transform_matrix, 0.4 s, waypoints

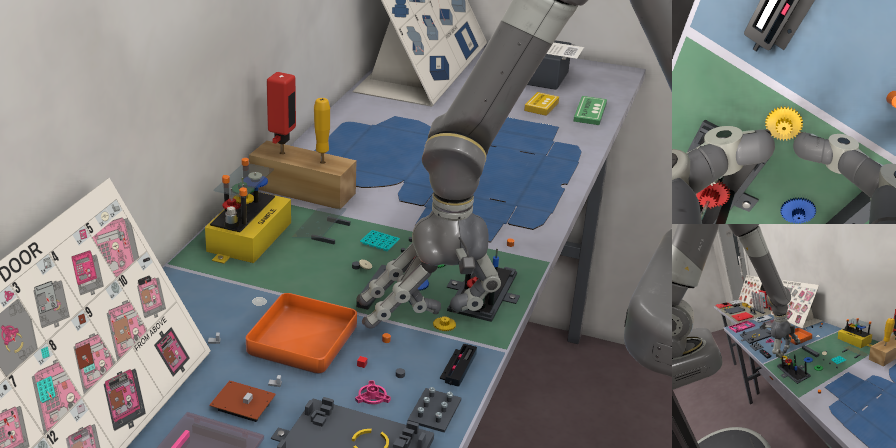R 454 29 29, 0 0 -100, 83 56 0, 14, tips 0 -20 157, 30 122 159, 0 18 160, -30 122 159. Base. Camera -36 1360 1002, 39 -77 -50, -89 -46 1
matrix: -0.563 0.826 -0.005 0.454 0.826 0.563 -0.001 0.029 0.002 -0.005 -1.000 0.029; gripper: 0.014; thumb: 0.000 -0.020 0.157; index: 0.030 0.122 0.159; middle: 0.000 0.018 0.160; ring: -0.030 0.122 0.159
base: 0.000 0.000 0.000

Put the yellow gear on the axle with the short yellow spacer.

matrix: -0.564 0.826 -0.001 0.454 0.826 0.564 0.000 0.029 0.000 -0.001 -1.000 0.009; gripper: 0.015; thumb: 0.000 -0.019 0.158; index: 0.030 0.124 0.158; middle: 0.000 0.017 0.160; ring: -0.030 0.124 0.157
base: -0.001 0.000 0.000
